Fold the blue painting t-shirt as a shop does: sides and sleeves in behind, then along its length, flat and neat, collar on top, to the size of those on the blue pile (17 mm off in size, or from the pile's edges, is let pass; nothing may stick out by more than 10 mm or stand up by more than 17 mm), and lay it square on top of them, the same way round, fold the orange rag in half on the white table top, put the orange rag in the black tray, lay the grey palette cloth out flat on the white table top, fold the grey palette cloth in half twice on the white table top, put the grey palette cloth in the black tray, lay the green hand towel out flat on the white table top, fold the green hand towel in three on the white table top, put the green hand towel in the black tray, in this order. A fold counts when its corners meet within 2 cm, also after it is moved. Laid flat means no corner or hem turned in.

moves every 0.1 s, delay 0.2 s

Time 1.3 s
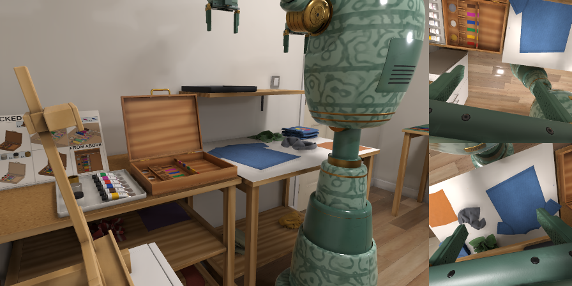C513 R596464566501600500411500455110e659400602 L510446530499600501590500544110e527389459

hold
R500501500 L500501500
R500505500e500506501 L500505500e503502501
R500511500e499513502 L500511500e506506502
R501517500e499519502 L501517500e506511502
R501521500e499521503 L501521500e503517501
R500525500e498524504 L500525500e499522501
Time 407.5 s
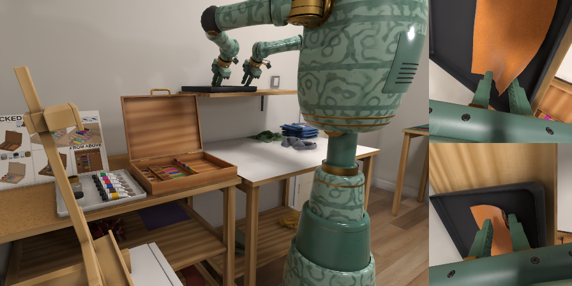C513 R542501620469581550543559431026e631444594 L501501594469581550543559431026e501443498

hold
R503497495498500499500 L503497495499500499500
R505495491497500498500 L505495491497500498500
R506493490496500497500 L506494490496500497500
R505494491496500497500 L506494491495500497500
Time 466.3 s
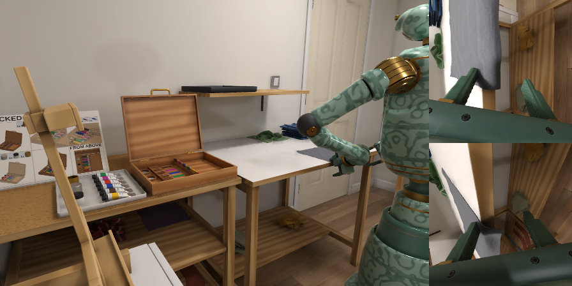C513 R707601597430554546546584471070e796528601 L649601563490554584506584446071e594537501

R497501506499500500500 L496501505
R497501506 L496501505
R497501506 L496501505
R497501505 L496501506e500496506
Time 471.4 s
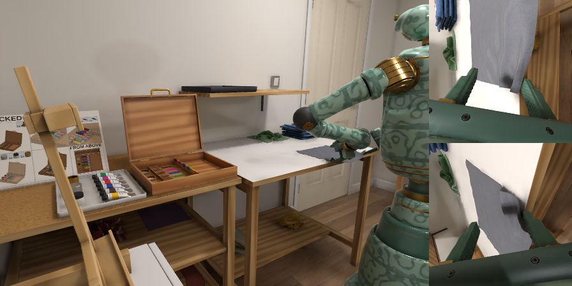C513 R701585599430555545546584470070e797521604 L651584567490554583506584446071e590531503

R498501503 L497501505
L498501503
hold
hold
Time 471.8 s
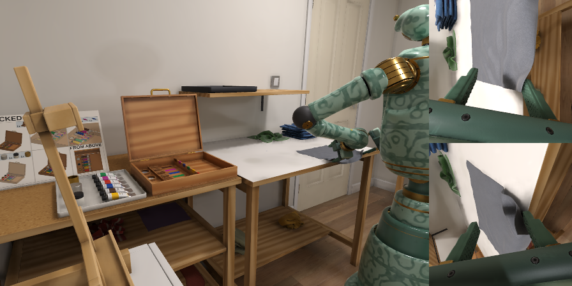C513 R700585601430555546546584470070e796521604 L649585569490554583507584446071e590530504

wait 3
R500500501
hold
hold
L503500499
L505501498
L506501498
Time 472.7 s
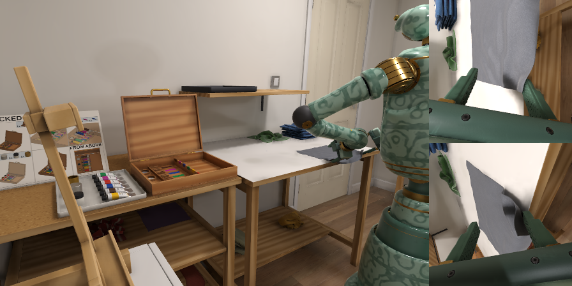C513 R700585601430555545546584470070e796521604 L649585569490554583506584446071e590530504

L506501499
L507501501
L507501503
L507500504
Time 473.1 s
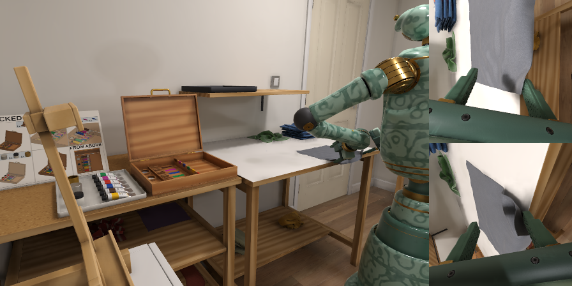C513 R700585601430555545546584470070e796521604 L652585569490554583507584446071e591532504

L507499504
L504498504
L501498504
L499498504
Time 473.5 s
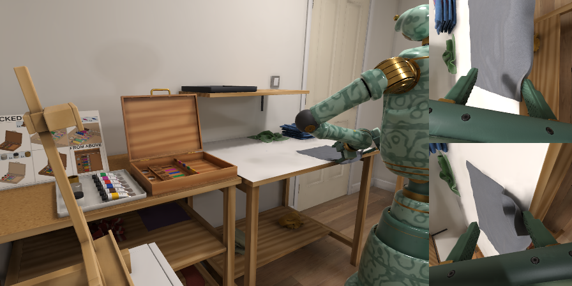C513 R700585601430555545546584470070e796521604 L655585570490554583507584446071e594534506

L499498504
L499498502
hold
hold
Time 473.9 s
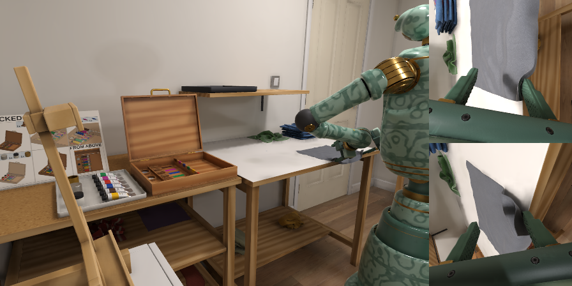C513 R700585601430555545546584470070e796521604 L654585572490555583507584446071e594533507

hold
R500502500501500500495 L500501500500500500495
R501503500 L500503500e501499503
R501504500 L500505499500500500495
R501505500500500500495 L499505499
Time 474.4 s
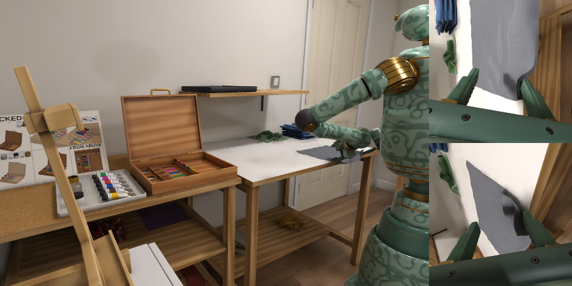C513 R700586601430555546546584470064e796521604 L654585572490555583507584446065e594533507

R502506500 L499505499500500500495
R501506500500500500495 L499504499
R502507500 L499504500500500500495
R501506499500500500495 L499505500
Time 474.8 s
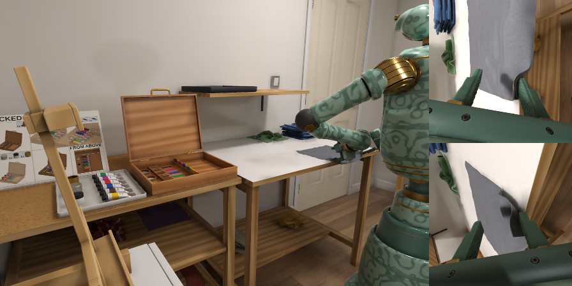C513 R701587600430555546546584470052e796522604 L654587572490554583506584446057e594533507

L499504500499500500495
R499504500499500500495
L499502502500500500495
R499501501500500500495
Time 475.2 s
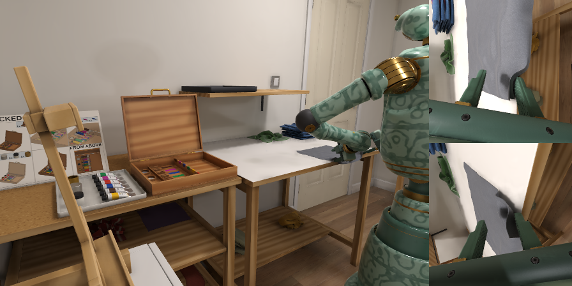C513 R702588600430554546546584470040e796522603 L654588571490555583506584446046e594534507

L499500502501500500495
R499500500500500500495
L499499503501500501495
R500500499500500500495
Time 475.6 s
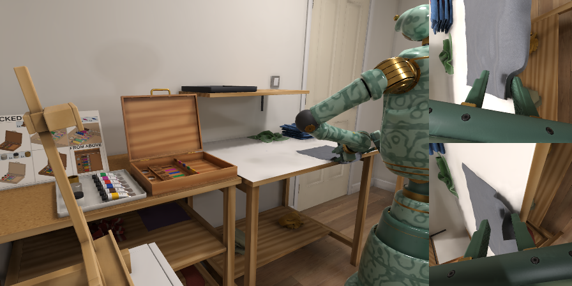C513 R701588600430555546546584470029e796523603 L654589571491555583507583445037e594534507

R500500500 L499499503501500500495
R500500500500500500495
L499499503501500501495
R500500500500500500495
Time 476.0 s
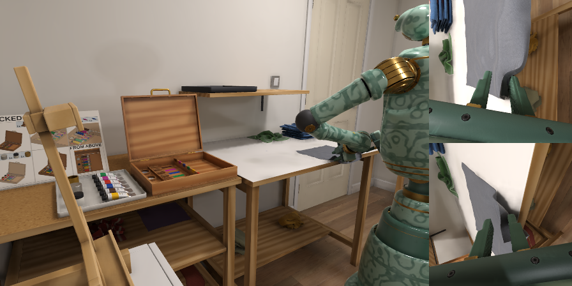C513 R701588600430555546546584470019e796523603 L654589571491555583507583445028e594534507

L500499501501500500495
R500499500500500500495 L500499500
Re498497503 L500500499500500500495
R500500500500500500497
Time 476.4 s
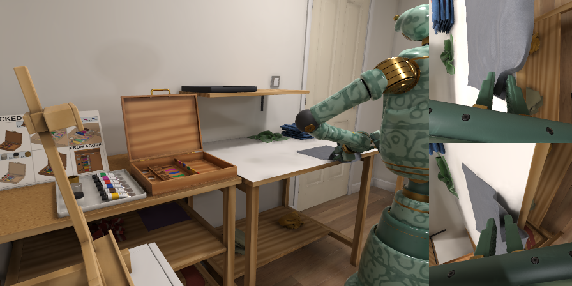C513 R701589600430555546546584470009e796523603 L654588572490554583506584446018e594534507

L500500500500500500496
R500500499500500500497
L500499500500500500497
hold
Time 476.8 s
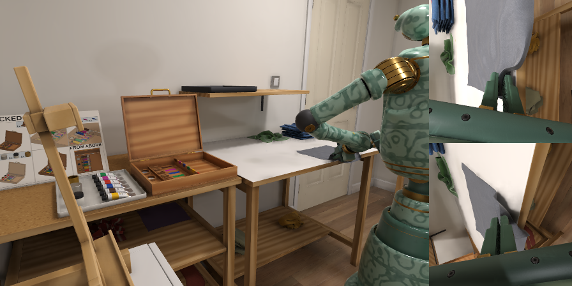C513 R701589600430555546546584470002e795522604 L654589572490554583506584446009e594534507

L500500500500500500497
hold
hold
L500499499500500500505
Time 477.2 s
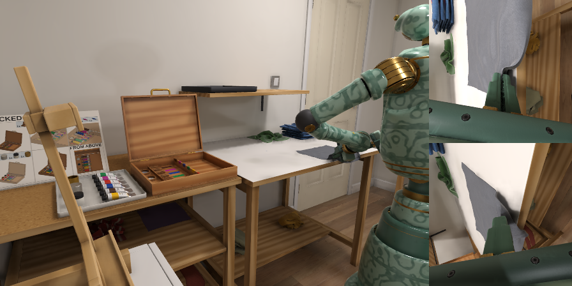C513 R701589600430555546546584470000e795522604 L654589572490554583506584446003e594534507

hold
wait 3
L501500500
hold
L500500500
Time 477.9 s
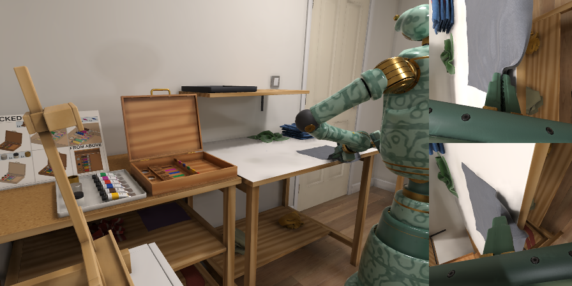C513 R701589600430555546546584470000e795522604 L654588571490554583506584446003e594534507

hold
hold
R508495494500501500500
R516490488500502500500
R519489485500503500500
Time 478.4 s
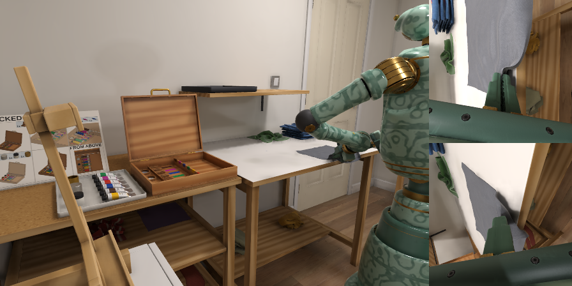C513 R701588600430555546546584470000e795522604 L654589572490554583506584446003e594534507

R517490486500504500500
R510494492
R504498497
hold
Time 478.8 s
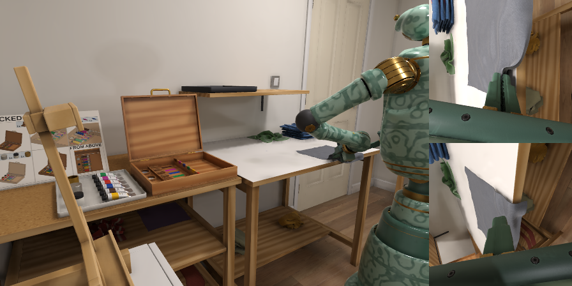C513 R709584594432555549545584468000e801521601 L654589572490554583506584446003e594534507

hold
hold
hold
hold
